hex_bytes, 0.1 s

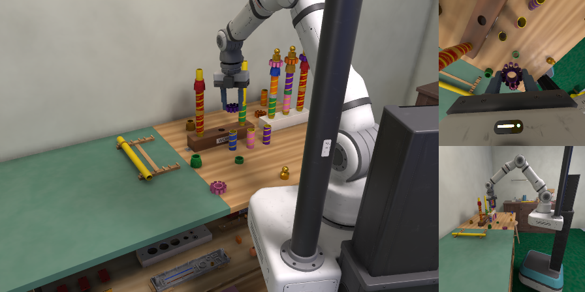R 53 561 1234, 7 99 -9, 96 -9 -27, 44. Base. Camera 1547, 1 50 86, 100 -1 0

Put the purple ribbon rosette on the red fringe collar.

7B175F6DD7FC81F7749C8800800800
